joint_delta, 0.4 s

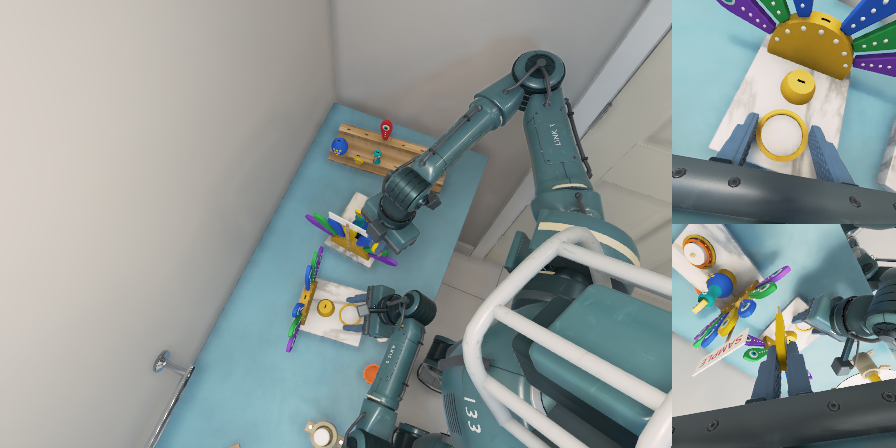R joints 94 67 -101 135 84 -69 6, 345 -192 234, 13 22 -97, -88 47 -1, 8. L joints 31 -5 -89 85 -11 -101 -78, 357 -75 32, 65 20 -73, 29 -96 0, 56. Torso joints 488. Base. Camera 253 124 1163, 19 -32 -93, -91 -42 -4

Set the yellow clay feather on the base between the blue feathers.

R456330521347560533330492 L495506502487511517502490 T499
